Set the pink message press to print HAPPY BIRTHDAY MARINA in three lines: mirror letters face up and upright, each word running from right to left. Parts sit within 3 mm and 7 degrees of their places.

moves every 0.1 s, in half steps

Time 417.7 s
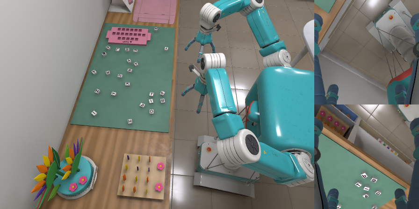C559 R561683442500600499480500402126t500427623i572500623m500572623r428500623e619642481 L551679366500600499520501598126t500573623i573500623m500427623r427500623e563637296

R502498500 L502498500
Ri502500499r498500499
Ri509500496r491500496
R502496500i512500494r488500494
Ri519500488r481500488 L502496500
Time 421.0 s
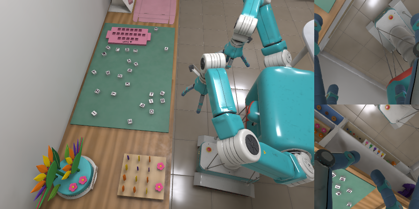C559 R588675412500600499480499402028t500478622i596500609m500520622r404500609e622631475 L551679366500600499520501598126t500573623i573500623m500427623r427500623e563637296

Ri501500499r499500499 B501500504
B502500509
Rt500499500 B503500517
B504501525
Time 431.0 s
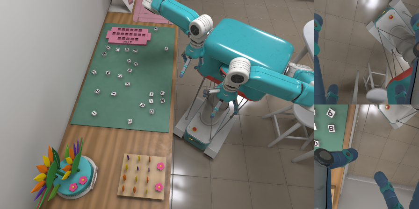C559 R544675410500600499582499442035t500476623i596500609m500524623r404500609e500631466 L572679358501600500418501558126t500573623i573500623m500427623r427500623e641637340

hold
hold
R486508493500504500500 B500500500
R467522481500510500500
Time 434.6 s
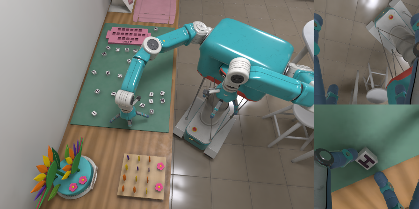C559 R467737367500600500516500401035t500476623i596500609m500524623r404500609e496672432 L572679357501600500418501558126t500573623i573500623m500427623r427500623e641637340

R500528500t500504500m500495500
R502516500t500511500
Rt500508500m500494500
Rt500505500m500494500
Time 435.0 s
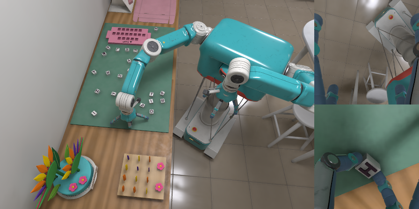C559 R467741367500600500516500401023t500483623i596500609m500520624r404500609e496675432 L572679357501600500418501558126t500573623i573500623m500427623r427500623e641637340

Rm500498499
Rt500503499i498500502m500496498r502500502
Rt500505498i496500503m500494497r504500503
hold
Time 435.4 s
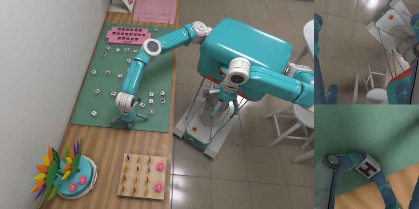C559 R467741367500600500516500401022t500484624i593500611m500519623r406500611e496675432 L572679357501600500418501558126t500573623i573500623m500427623r427500623e641637340

Ri497500502m500495498r503500502
Ri497500502r503500502
hold
R500494502
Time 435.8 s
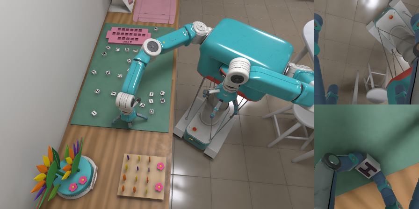C559 R467741367500600500516500401022t500484623i590500613m500519623r410500613e496675432 L572679357501600500418501558126t500573623i573500623m500427623r427500623e641637340

R500478502
R501460506
R501454522
R498460546500502500500
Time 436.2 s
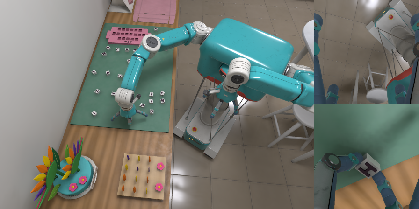C559 R467734370500600500516500401022t500484623i590500613m500519623r410500613e495671434 L572679357501600500418501558126t500573623i573500623m500427623r427500623e641637340

R495474575500504500500
R492490598
R492498615500504500500
R493498621500504498500
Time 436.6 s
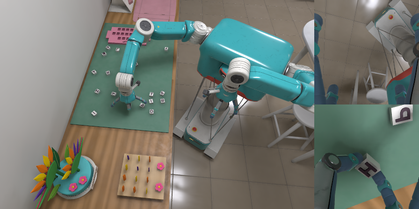C559 R466732391499600500513500401022t500484623i590500613m500519623r410500613e487664455 L572679357501600500418501558126t500573623i573500623m500427623r427500623e641637340

R495498620500504498500
R493498621502504500500e495482610
R493498621502504500500e503486610
R493496621500504500500e511490610
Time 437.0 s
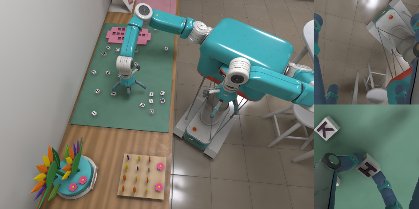C559 R464732417499600500510500400022t500484623i590500613m500519623r410500613e485661480 L572679357501600500418501558126t500573623i573500623m500427623r427500623e641637340

R494498623500504500500
R493498621500504498500
R493498621501504498500
R493498621502506500500
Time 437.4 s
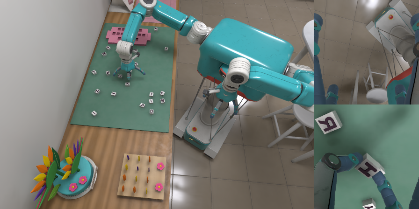C559 R463732443500600500506500400022t500484623i590500613m500519623r410500613e491660504 L572679357501600500418501558126t500573623i573500623m500427623r427500623e641637340

R493498619
R493498619500504500500
R493498621500504500500
R493498621500504500500
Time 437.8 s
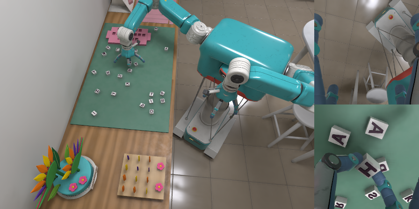C559 R461732469500600500503500400022t500484623i590500613m500519623r410500613e502661523 L572679357501600500418501558126t500573623i573500623m500427623r427500623e641637340

R491498621500504500500e559508566
R491498621502506500500e559510560
R493498619e555508549
R493498619500504500500e553506541
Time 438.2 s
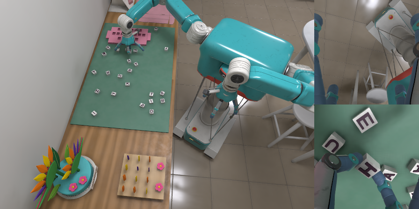C559 R460732495500600500500500400022t500484623i590500613m500519623r410500613e514663536 L572679357501600500418501558126t500573623i573500623m500427623r427500623e641637340

R491498619500506500500e549506536
R491498621e544506529
R493498621500504500500e538506524
R493500619500504500500e531510519
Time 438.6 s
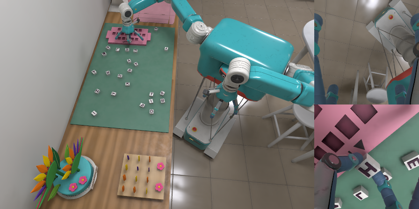C559 R458731521500600499496499400022t500484623i590500613m500519623r410500613e524664543 L572679357501600500418501558126t500573623i573500623m500427623r427500623e641637340

R493502610500504500500
R494504596502504500500
R496508573e501488498
R497510550500502502500e499488496
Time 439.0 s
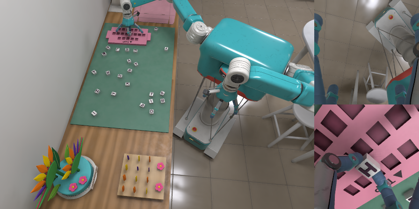C559 R457733540500600500494500400022t500484623i590500613m500519623r410500613e527664544 L572679357501600500418501558126t500573623i573500623m500427623r427500623e641637340

R498506525e500496498
R500500508
hold
hold
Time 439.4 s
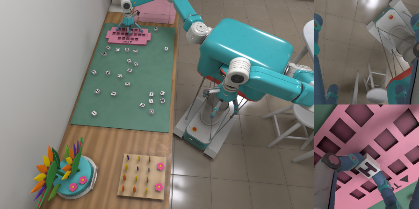C559 R457734541500600500494500400022t500484623i590500613m500519623r410500613e527664544 L572679357501600500418501558126t500573623i573500623m500427623r427500623e641638340

R507502503
R512508506500502500500e504492501
R510510506e501488498
R504508501e495488495
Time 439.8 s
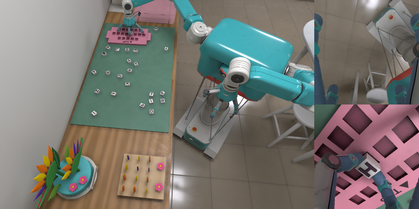C559 R459736542500600500493500400022t500484623i590500613m500519623r410500613e528662544 L572679357501600500418501558126t500573623i573500623m500427623r427500623e641637340

R502506500e495492495
R500506500e495492495
hold
hold
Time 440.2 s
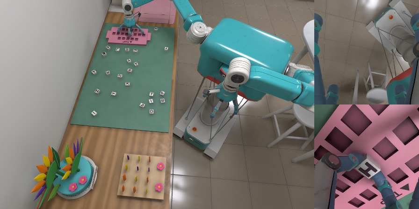C559 R459737542499600500493500400021t500484623i590500613m500519623r410500613e527661543 L572679357501600500418501558126t500573623i573500623m500427623r427500623e641637340

hold
Rt500502499m500497499
Rt500499500m500499500
Rt500498500m500501500
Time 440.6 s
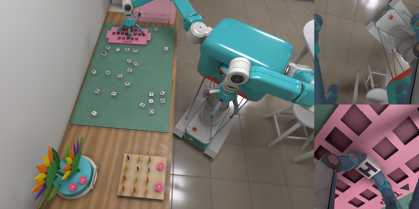C559 R459737542499600500493500400023t500484623i590500613m500519624r410500613e527661543 L572679357501600500418501558126t500573623i573500623m500427623r427500623e641637340

Rt500497500m500503500
Rt500496500m500505500
hold
Rt500497500m500504500
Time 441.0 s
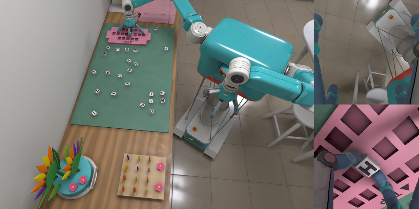C559 R459737542499600500493500400029t500481623i590500613m500523623r410500613e527661543 L572679357501600500418501558126t500573623i573500623m500427623r427500623e641637340

Rt500497500
R500490502t500494500i503500498m500503500r497500498
R502474501i504500497m500501500r496500497
R504468491500496500500t500499500i505500497m500497500r496500497
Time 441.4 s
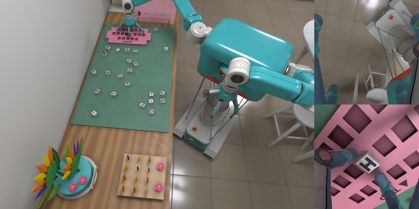C559 R459734542499600500493500400037t500475623i593500611m500525623r407500611e527660543 L572679357501600500418501558126t500573623i573500623m500427623r427500623e641637340

R510476471500490498500t500502500i504500497r497500497
R516488447500480500500t500503500r497500498
R522494419500470500500e509496502
R528496399500462500500e504498501
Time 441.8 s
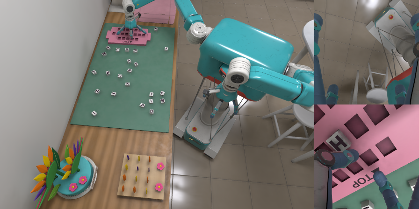C559 R462732528500600500511500401031t500478623i596500609m500522623r404500608e529658544 L572679357501600500418501558126t500573623i573500623m500427623r427500623e641637340

R529496388500458500500e495498497
R531496386500456500500e486498493
R533498386500456500500e477498489
R533498386498456500500e470500484
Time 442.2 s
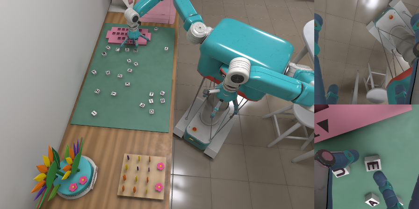C559 R469732503499600501542501409031t500478623i596500609m500522623r404500609e527658542 L572679357501600500418501558126t500573623i573500623m500427623r427500623e641637340

R531498386498456499500e460502478
R531496386500456498500e450504473
R531496386500458500500e445502466
R531496386498458500500e439504457
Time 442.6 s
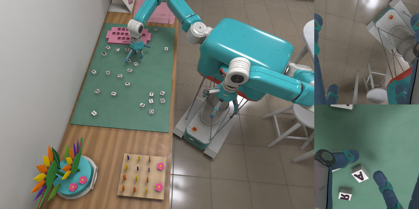C559 R475732478500600500569500428031t500478623i596500609m500522623r404500609e516658536 L572679357501600500418501558126t500573623i573500623m500427623r427500623e641637340

R531498388500456500500e434506448
R531496386500456500500
R531498386500456500500
R531496386498458500500
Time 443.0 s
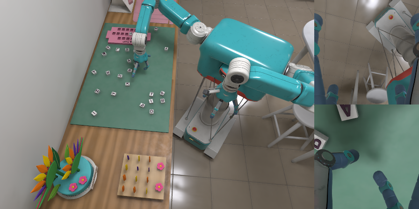C559 R482732453500600501589500454031t500478623i596500609m500522623r404500609e502660522 L572679357501600500418501558126t500573623i573500623m500427623r427500623e641637340

R531496388498458500500
R531496388500456500500
R531498386500456500500e450506392
R531498386500456500500
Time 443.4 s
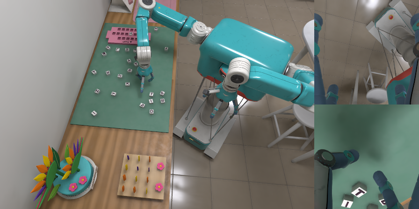C559 R488732428500600501599500485031t500478623i596500609m500522623r404500609e489662501 L572679357501600500418501558126t500573623i573500623m500427623r427500623e641637340

R531496388498458500500
R530496392498460500500
R528498401498462500500
R524500418500468500500
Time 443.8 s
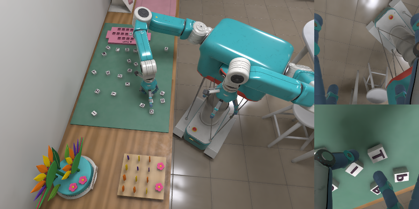C559 R494732406500600500599500515031t500478623i596500609m500522623r404500609e484664478 L572679357501600500418501558126t500573623i573500623m500427623r427500623e641637340

R517504443500478500500
R511504467498488500500
R504500489498494500500
hold
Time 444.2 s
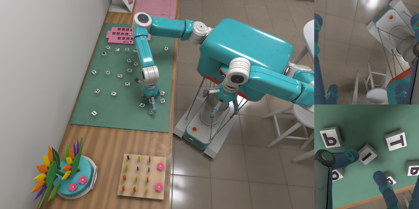C559 R496733399500600500597500524031t500478623i596500609m500522623r404500609e484665468 L572679357501600500418501558126t500573623i573500623m500427623r427500623e641638340

hold
hold
R502514501500502502500
R502528501
